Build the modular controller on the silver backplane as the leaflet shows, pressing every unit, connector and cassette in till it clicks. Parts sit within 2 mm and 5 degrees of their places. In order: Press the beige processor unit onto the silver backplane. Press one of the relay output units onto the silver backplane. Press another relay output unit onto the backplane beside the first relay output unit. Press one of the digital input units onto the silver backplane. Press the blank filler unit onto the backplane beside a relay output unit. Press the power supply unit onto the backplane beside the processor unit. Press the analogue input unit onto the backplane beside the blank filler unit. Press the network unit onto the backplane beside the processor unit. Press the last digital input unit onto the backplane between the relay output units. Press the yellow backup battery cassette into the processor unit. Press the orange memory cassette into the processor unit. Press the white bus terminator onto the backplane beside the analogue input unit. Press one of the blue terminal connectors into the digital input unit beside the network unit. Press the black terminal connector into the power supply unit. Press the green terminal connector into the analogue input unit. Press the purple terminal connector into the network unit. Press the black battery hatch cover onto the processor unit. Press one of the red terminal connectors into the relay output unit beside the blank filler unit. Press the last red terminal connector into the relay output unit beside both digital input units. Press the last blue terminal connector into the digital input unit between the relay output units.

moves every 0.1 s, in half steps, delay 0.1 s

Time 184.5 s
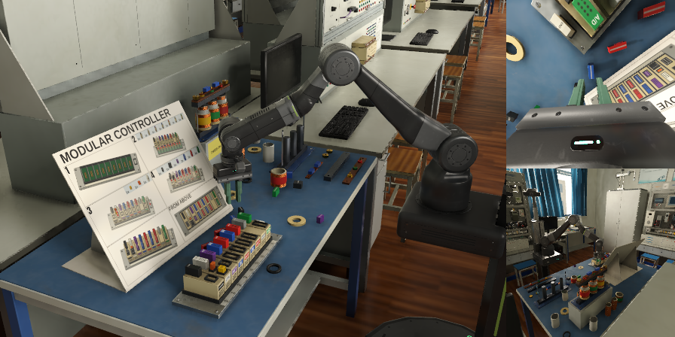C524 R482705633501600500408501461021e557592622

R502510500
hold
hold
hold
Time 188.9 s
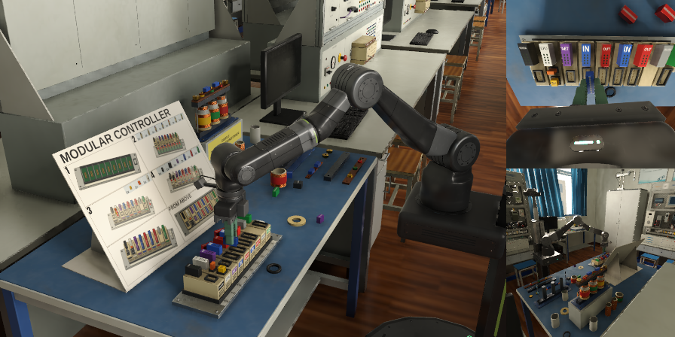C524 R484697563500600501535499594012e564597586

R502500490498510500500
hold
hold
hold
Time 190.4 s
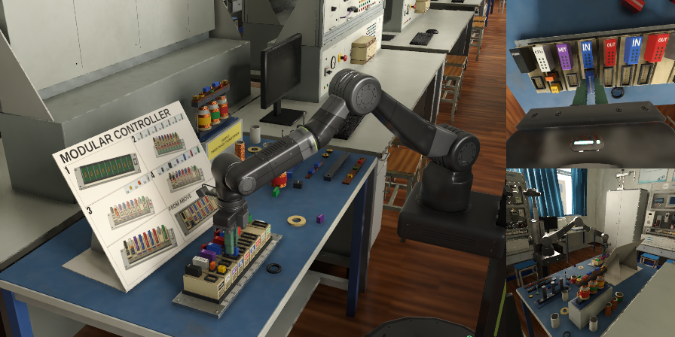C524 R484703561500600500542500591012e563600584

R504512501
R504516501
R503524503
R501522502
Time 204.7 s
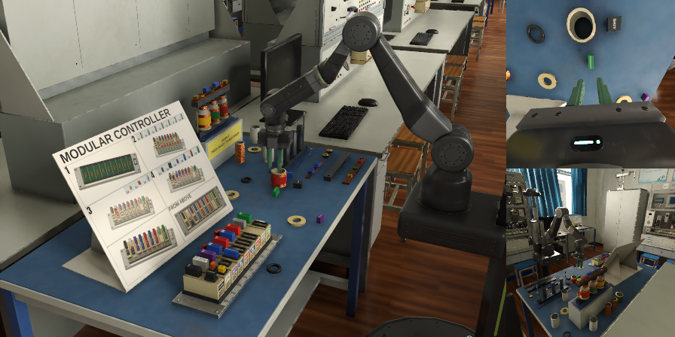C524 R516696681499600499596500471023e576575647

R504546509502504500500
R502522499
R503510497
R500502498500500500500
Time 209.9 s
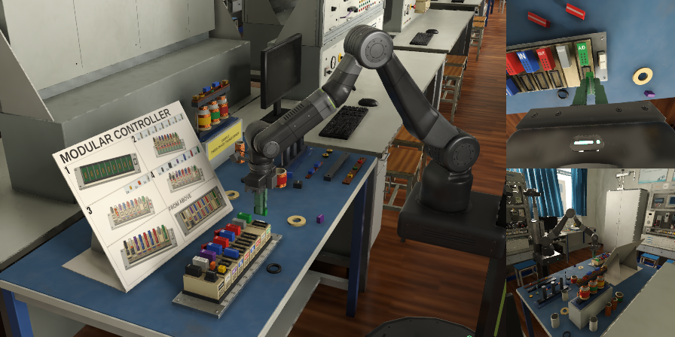C524 R503697605500600501545499589012e573577607

R503498497500498500500
hold
hold
hold
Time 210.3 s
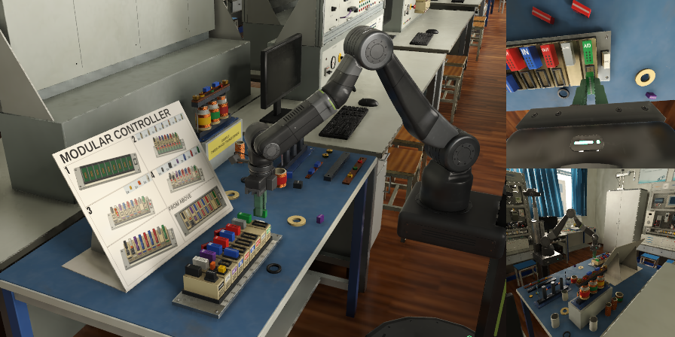C524 R503697603500600500542500591012e573577607

hold
hold
hold
R503498503
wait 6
R502506500
R502512500
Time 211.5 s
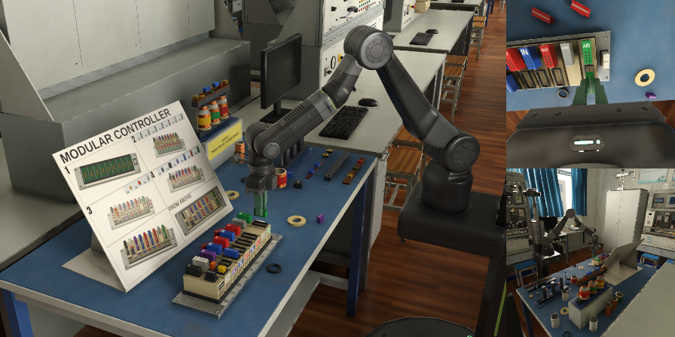C524 R503697603500600500542500591012e573577607

R502518500
R502520500500498500500
R502518500
R502514500
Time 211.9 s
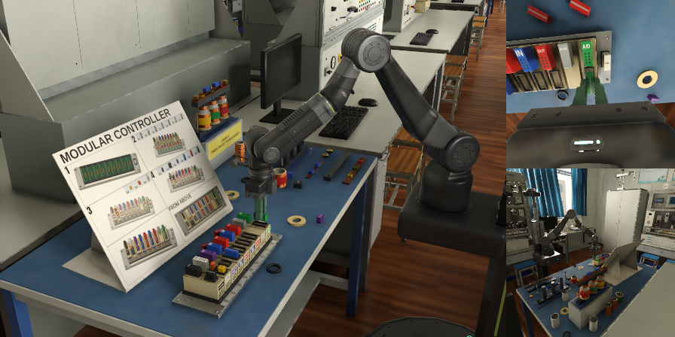C524 R503701603500600500542500591012e571579606

R502510500
R502508500
R502512500
R502516500
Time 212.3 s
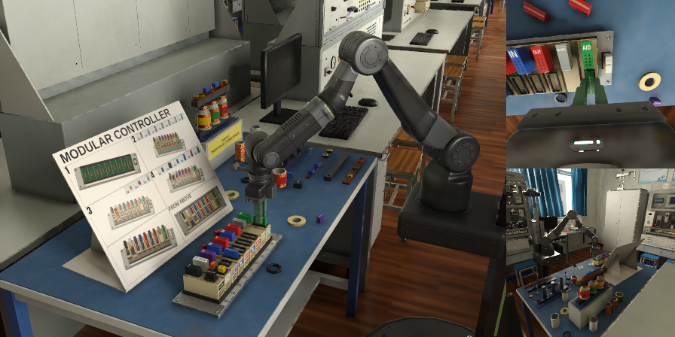C524 R503704603500600500541500591012e570581606

R502518500
R504522501
R504524501
hold
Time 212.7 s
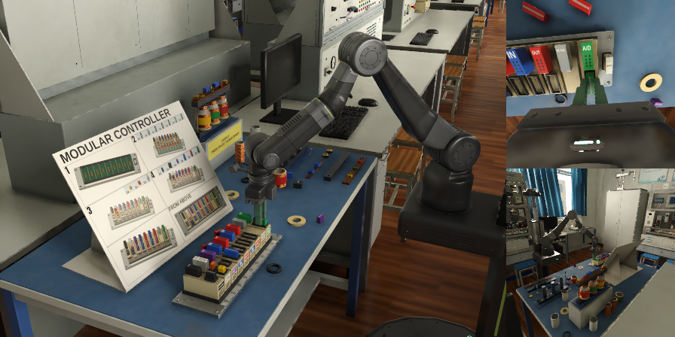C524 R503705603500600500541500591012e569582606

hold
R504512501
R504502501500500500510
R504500501500500500508
hold
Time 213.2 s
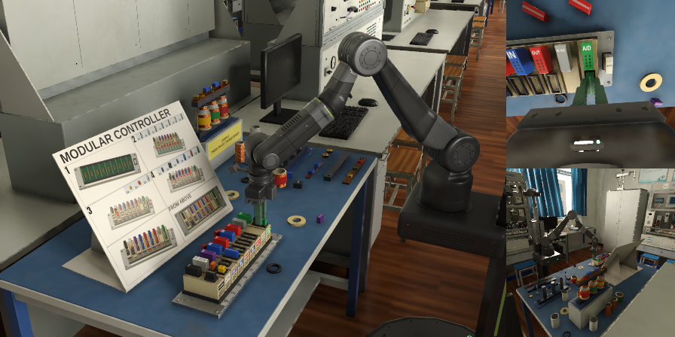C524 R503705603500600500541500591012e570581606

hold
hold
hold
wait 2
R502484500
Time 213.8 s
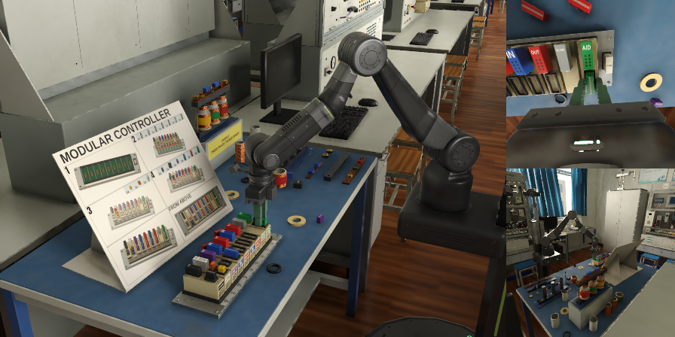C524 R503705603500600500541500591020e570581606

R505466503500498500500
R518440512500480500500
R537426525500458500500
R564440542500444500500
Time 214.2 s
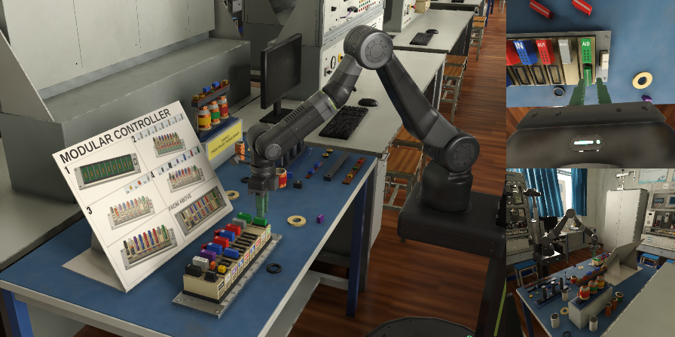C524 R504698604500600500536500593020e573577607

R587468557500436500500
R597490566500432500500
R599498568500430500500
R599502568502432500500
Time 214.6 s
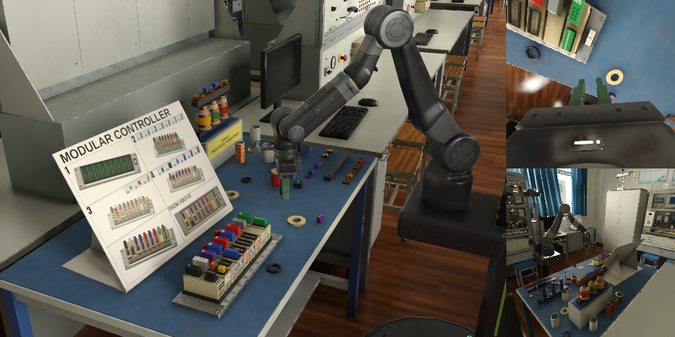C524 R524690617500600500485500599020e587566614

R599504568502432500500
R597514566500432498500
R591530560500434498503
R566558544502442500500
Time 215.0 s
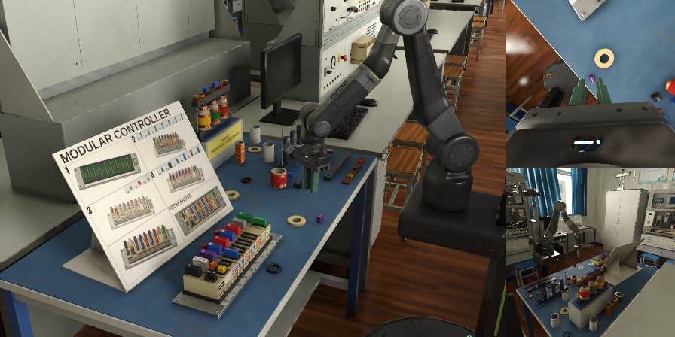C524 R544693631500600499439500579020e597559621

R539576526502456500500
R516566512500476498500
R505540503
R502518500
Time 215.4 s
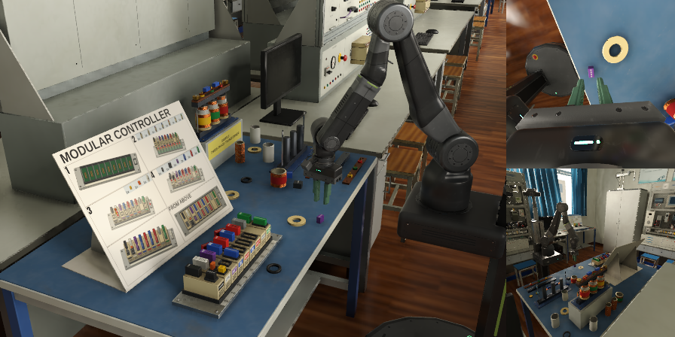C524 R551706636500600500420500560023e590563623

R502508500
hold
hold
hold
R502508500500498500500
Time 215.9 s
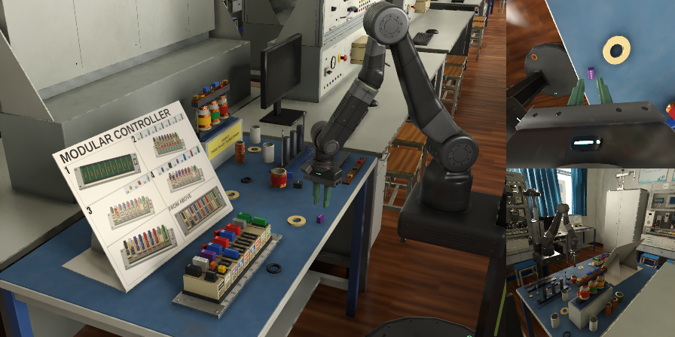C524 R551708636500600500420500560023e587565623

R501520502
R501532502
R501540502500498502500
R501538502
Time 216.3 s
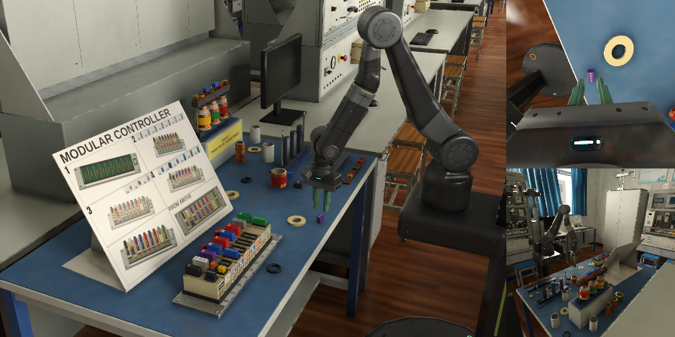C524 R551713636500600500419500559023e583567622

R501532502
R502524500
R502520500
R502512500
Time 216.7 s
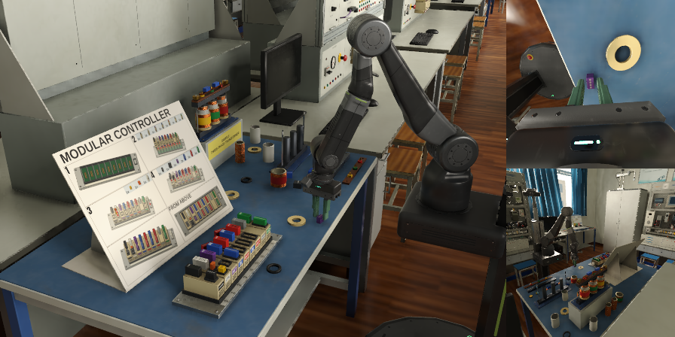C524 R551720636500600500419500558023e576573622

hold
hold
R502498500500500500476
hold
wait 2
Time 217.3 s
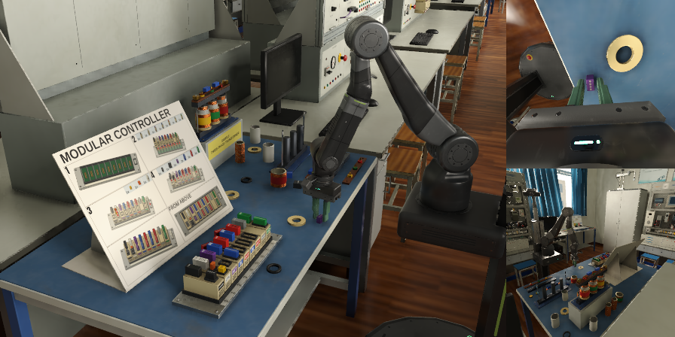C524 R551721636500600500419500558015e574574622

hold
hold
R502484500
R502464500
R504430501
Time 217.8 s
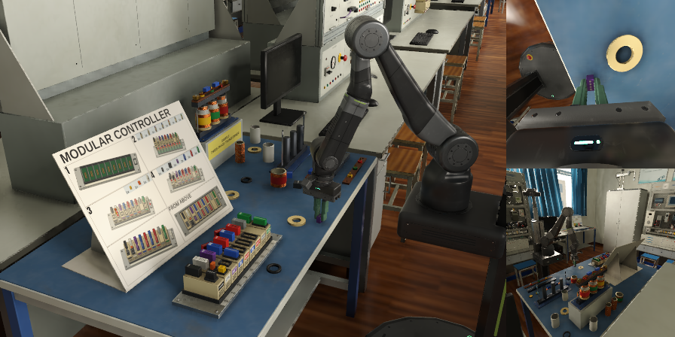C524 R551720636500600500419500558012e575573622

R502404499
R496388493500508500500
R484390480500518498500
R462416452500530498500
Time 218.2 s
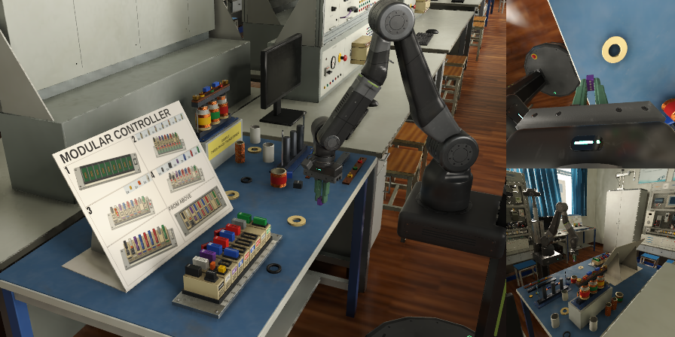C524 R551702636499600500420500560012e593561623

R439448426500538500500
R424478410500542500500
R421494406498542500500
R422502404498542500500
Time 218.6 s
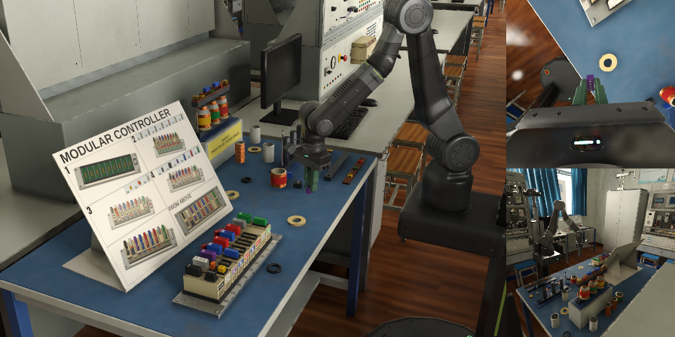C524 R539689622500600501438499579012e598559618

R421502406500542502500
R421502406500542502500
R421504406498542501500
R421506406498544501500
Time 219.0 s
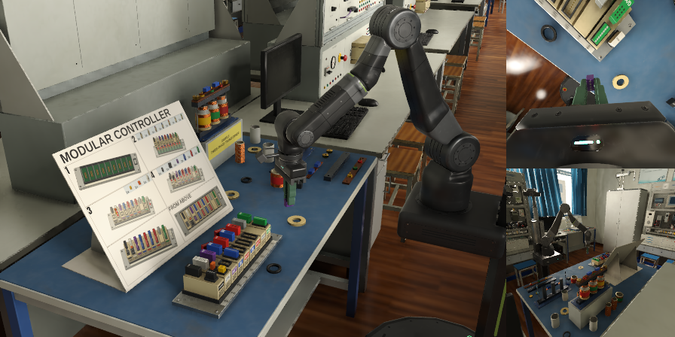C524 R522689601500600501466499594012e588566608

R421508408498544501500
R423510408500542502500
R423512408500542502500
R423514406498542501500
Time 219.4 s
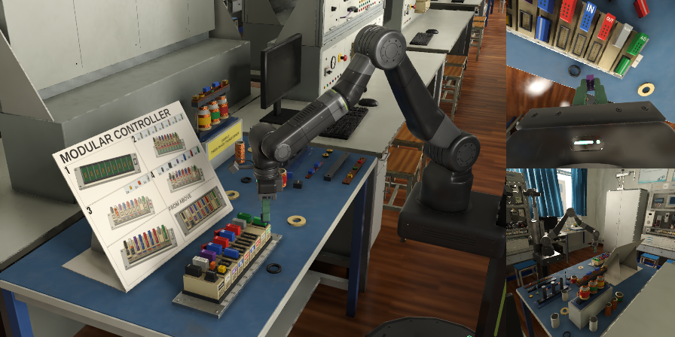C524 R505691581500600501497499600012e577577597

R425516408498542500500
R428518413500540500500
R434518421500536502500
R456512444498526501500
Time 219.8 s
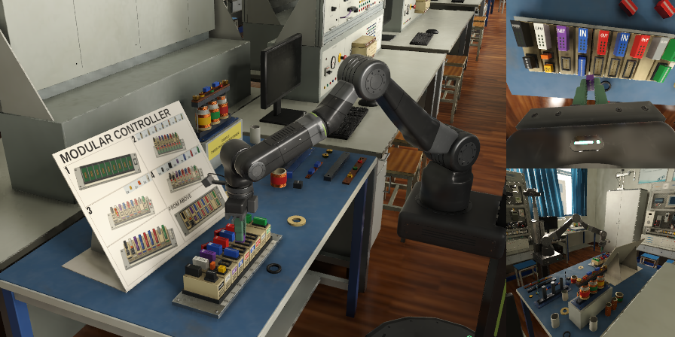C524 R490694564501600501525499597012e567594585

R474506469498514501500
R489500487500508502500
R496498493
hold
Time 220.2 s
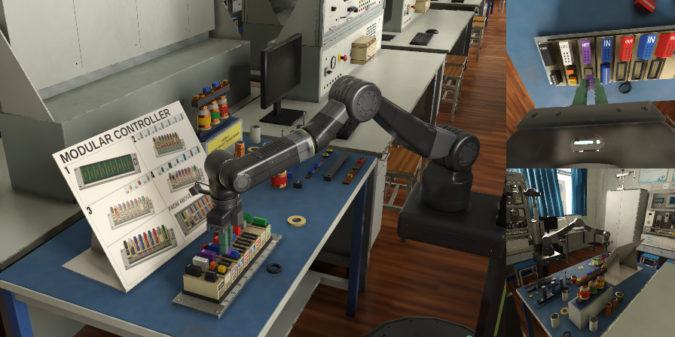C524 R481697553500600500541500591012e562604581

hold
R501498502
hold
R502498500
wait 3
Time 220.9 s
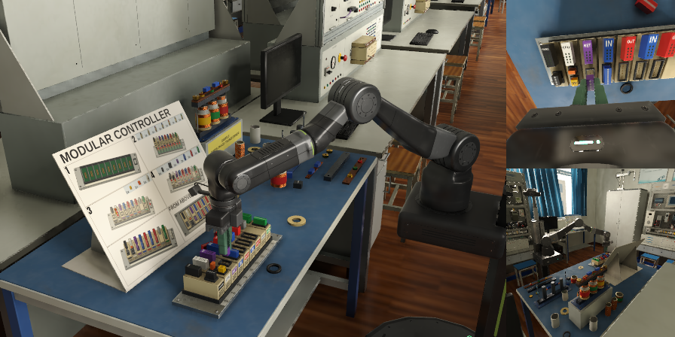C524 R480697552500600500541500591012e562604580

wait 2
R502506500
R504516501
R504522501
R503520503
R501518502
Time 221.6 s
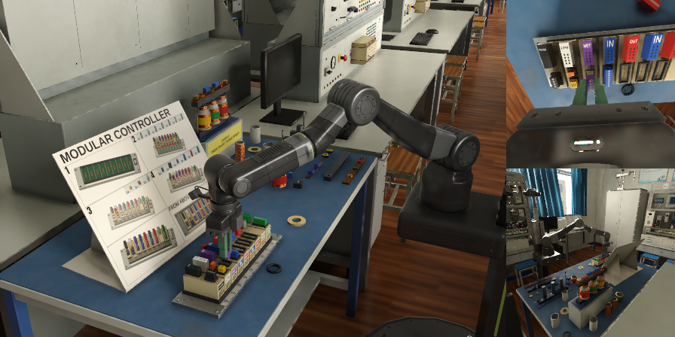C524 R480700552500600500541500591012e562606580

R502516500
R502514500
R504512501
hold
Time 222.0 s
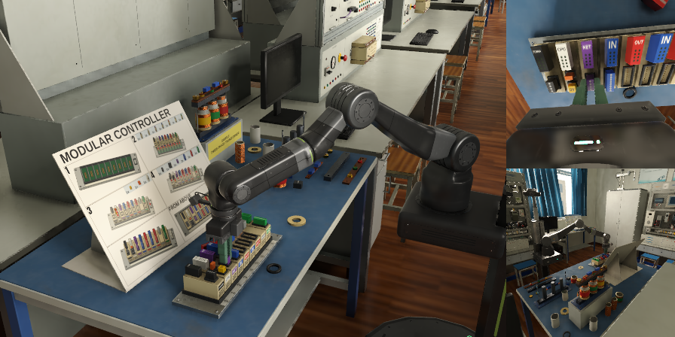C524 R480704552500600500541500591012e561608580

hold
R504510501
R504514501
R504520501
R504524501
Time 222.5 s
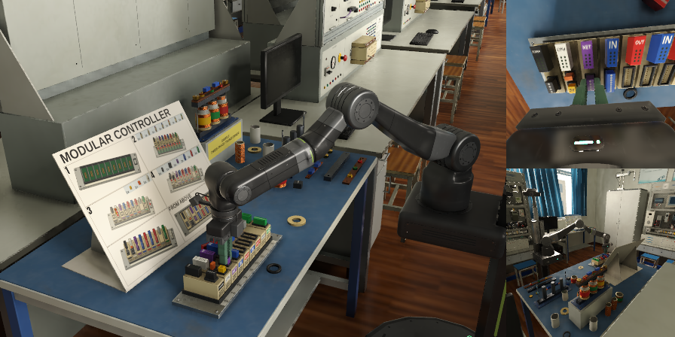C524 R480705552499600500541500591012e561608580

hold
R503520503
R503512503
R503502503498502500510
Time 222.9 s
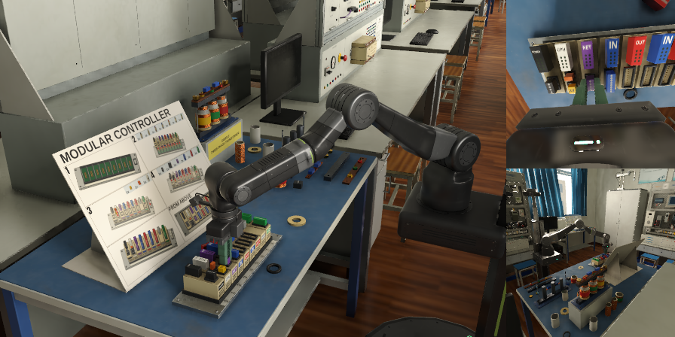C524 R480705552499600500541500591012e560608579

R503500503500502500508
R504498501500500500500
hold
hold
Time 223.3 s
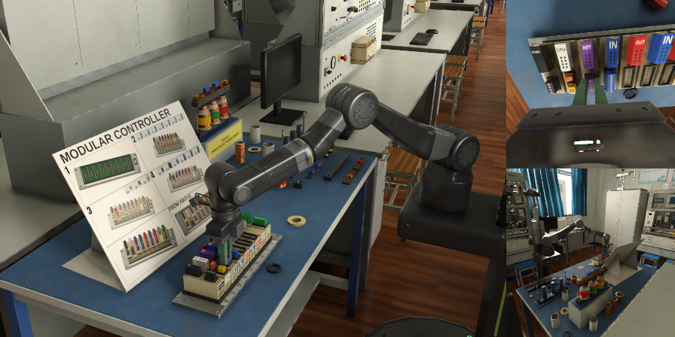C524 R480705552500600500541500591018e561608580

hold
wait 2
R501482502
R504462507500504500500
R513438524498522500500
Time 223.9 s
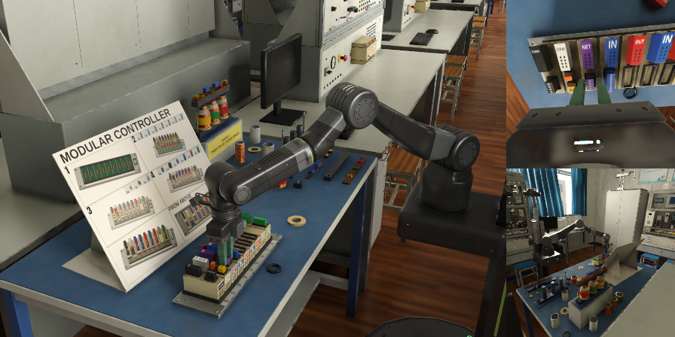C524 R480704552500600500542500591020e561607580

R522426546499542498503
R533440578499556498500
R544470603499562498504
R547490616499564498500
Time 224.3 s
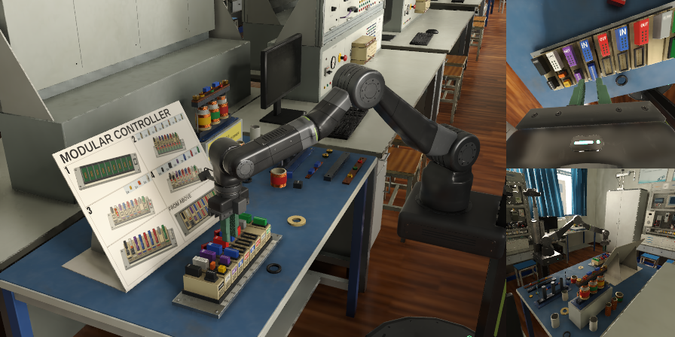C524 R484691562501600499564500577020e566595587

R548496618499564498505
R549500616499564498500
R549500614496564499500
R547498616496564499500
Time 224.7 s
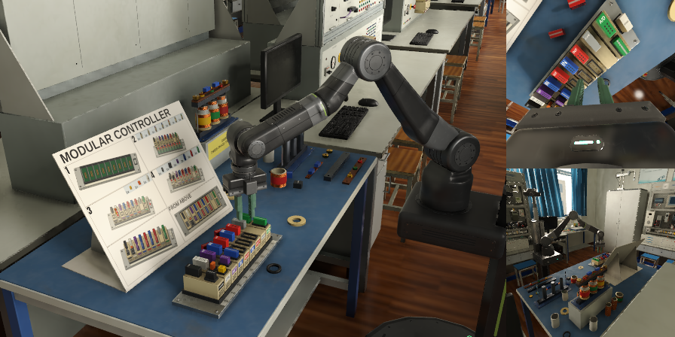C524 R494690587501600497592500538025e571581600

R546498618498564500500
R547498616498564500500
R547498614498564500503
R547498616498564500500
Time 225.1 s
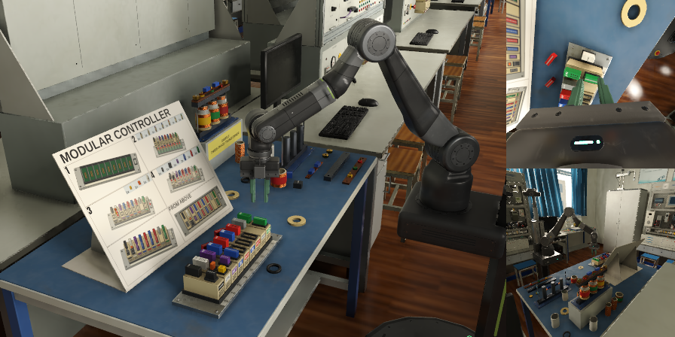C524 R504690611499600494600500491025e577573614

R546500618498562501505
R546500618498562501500
R547498616500564502500
R547500616500564502500
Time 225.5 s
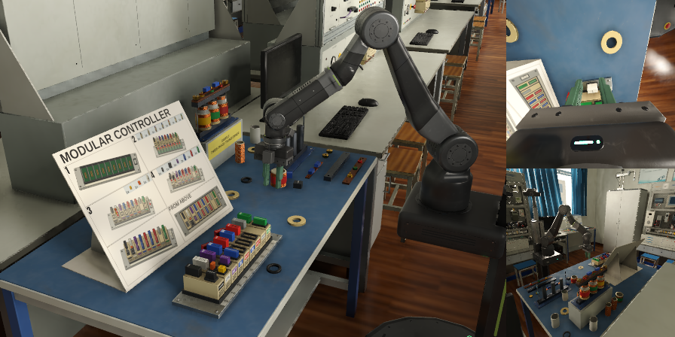C524 R513690636495600493584500447030e582568626

R546500618500564502500
R546500618498564501500
R546498618500564502503
R546498618500564502500
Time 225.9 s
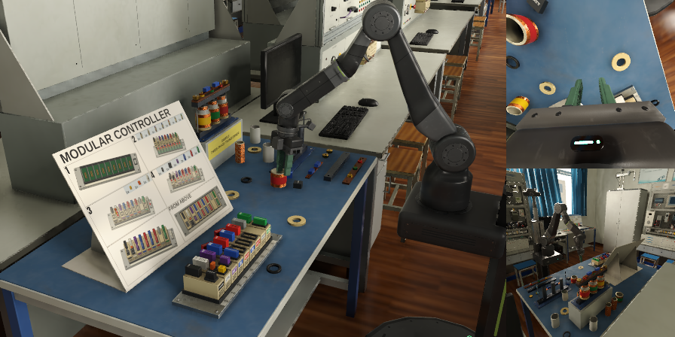C524 R523691661491599494550500413030e587565638

R547500616501564502504
R547510616501564502500
R544524609501562502500
R532554583501554502500
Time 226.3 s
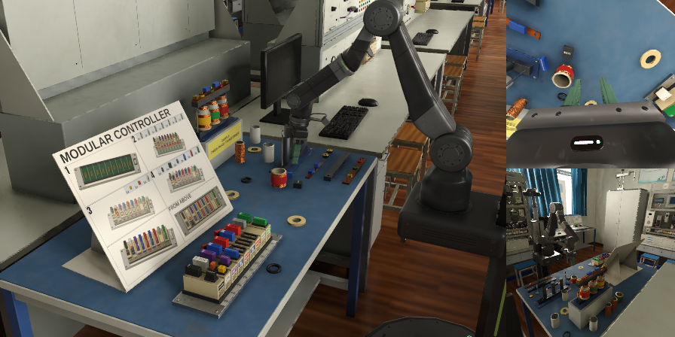C524 R533691686487599499504499400034e591565649

R521576552501542502500
R509568523502524500500
R503542507
R502522499
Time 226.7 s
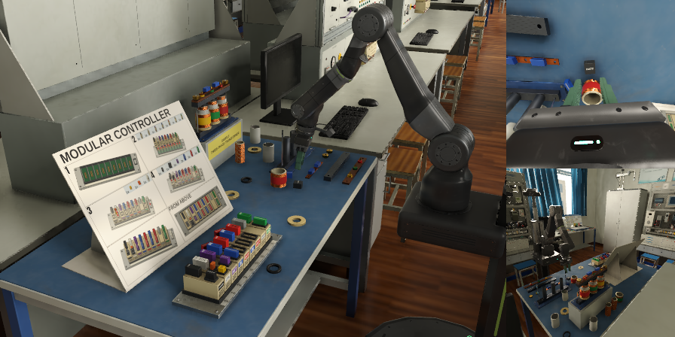C524 R538705700487599503473499404034e585571659

R502512499
hold
hold
hold
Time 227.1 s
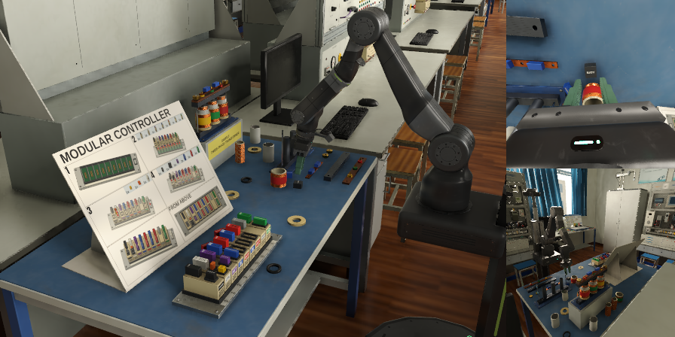C524 R538708700487599504473500404034e583573660

hold
hold
R500498498
hold
R500498498
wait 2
R500510498
R500520498
R500534498500502500500
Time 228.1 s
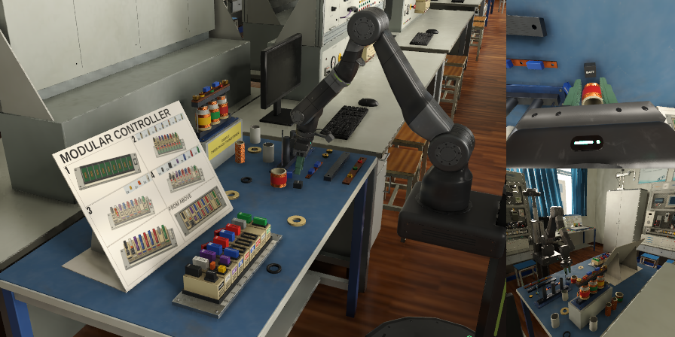C524 R538709699487599504473500404034e582574660

R500542500
R500542500
R502532499
R502526499
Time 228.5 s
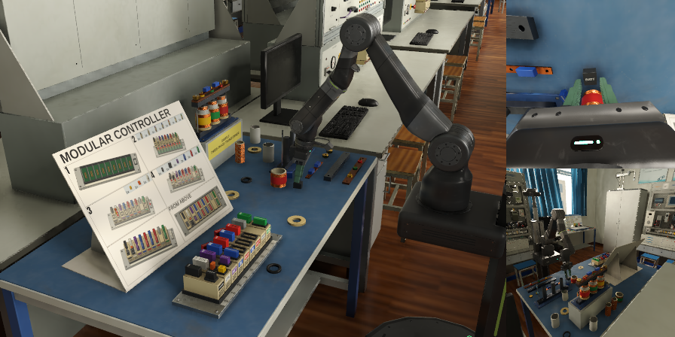C524 R537717699487599504472500404034e577579662

R502522499
R500512500
hold
hold
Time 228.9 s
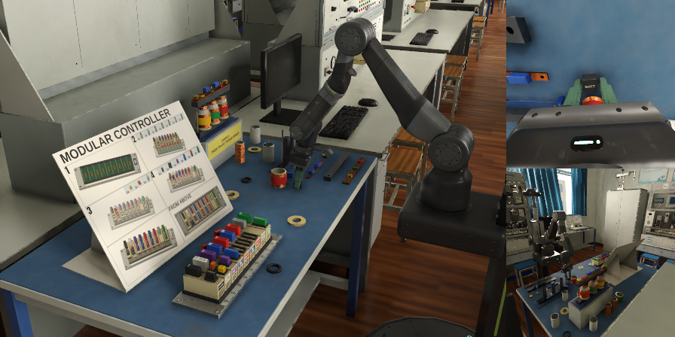C524 R537722699487599504472500404034e574582664

R502498499500500500465
hold
hold
hold
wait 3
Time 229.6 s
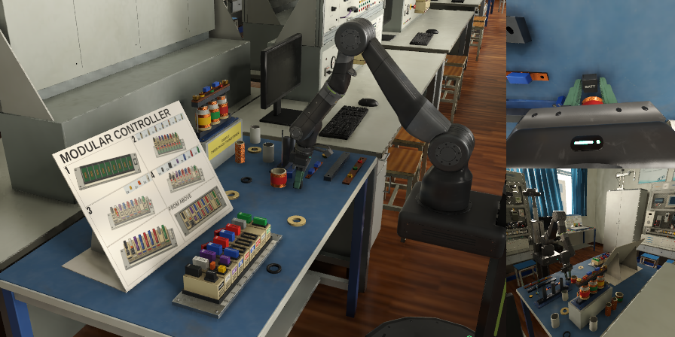C524 R537722699487599504472500404026e574582664

hold
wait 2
R500484498
R500462498
R502428499
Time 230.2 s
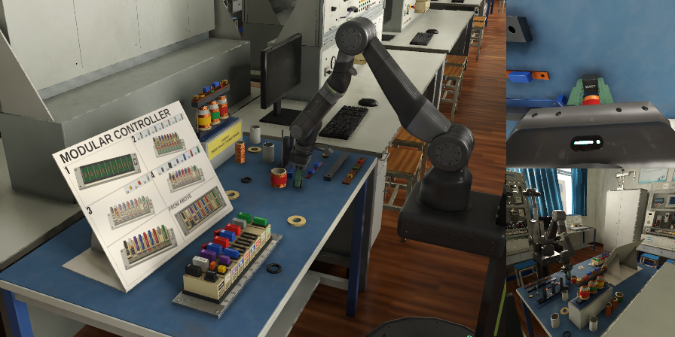C524 R537719699487599504472500404026e575581663

R502400499500498500500
R497384487500486500500
R490388471500472500500
R476418435500456500500
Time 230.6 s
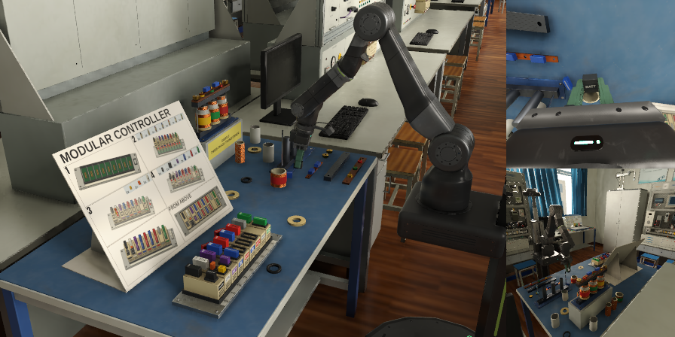C524 R537698697486599503479500402026e586570657

R463452403500442500500
R457480385500436500500
R457494379498436500500
R457498379498438500500
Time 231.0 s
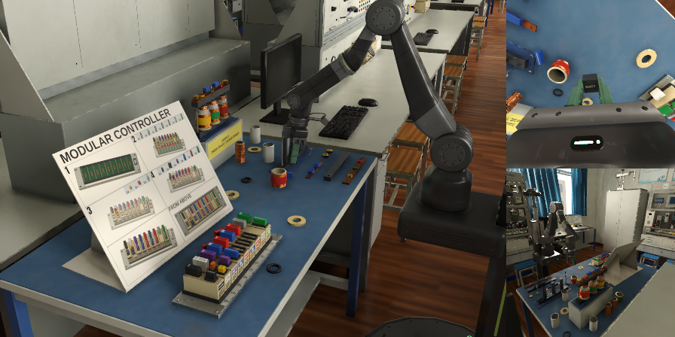C524 R529689677486599498521501402026e591564646

R457500379498438500500
R458500379500436502500
R457502379500436502500
R458502379498438500500
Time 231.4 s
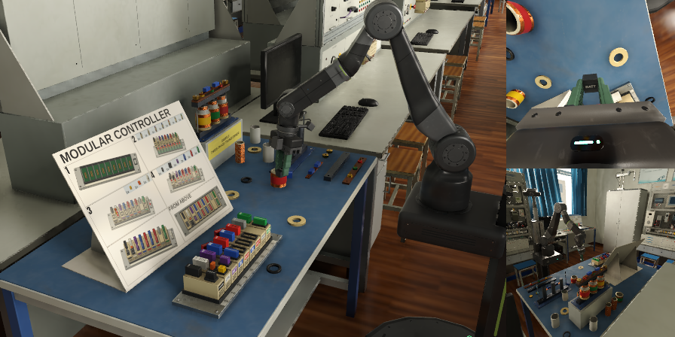C524 R520689655489599493558501418026e588564635

R458502379498438500500
R458502381498436500500
R458504381498436500500
R458504381498438501500
